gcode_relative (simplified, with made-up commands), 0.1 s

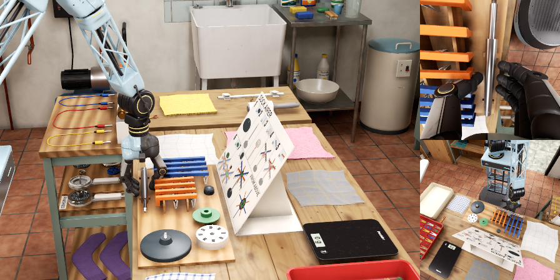R 533 297 833, 3 0 -100, -100 3 -3, 29, tips 0 -27 176, 30 25 178, 0 25 178, -30 25 178. Camera 499 -1281 1714, 14 90 -42, 99 -15 0

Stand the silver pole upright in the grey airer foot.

G91 G1 X0.1 Y-1.0 Z-1.4 A0.0 B0.0 C0.0 S29.0
